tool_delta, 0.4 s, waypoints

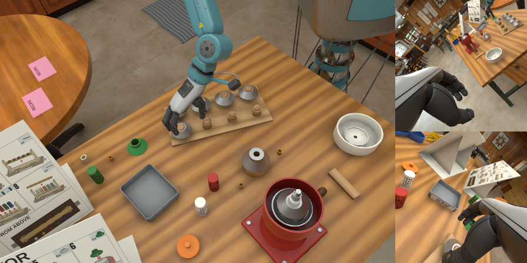R -90 677 501, 0 100 -1, -87 0 -50, 71, tips 15 4 124, 24 90 126, 7 90 125. L 807 451 535, 0 100 0, 77 0 64, 28, tips 15 -26 124, 24 -68 125, 6 -68 125. Base. Camera 788, -8 82 57, 100 10 0

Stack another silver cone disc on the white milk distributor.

R453509536500499516501t500500500i500499500m500499500 L500500500500500500500
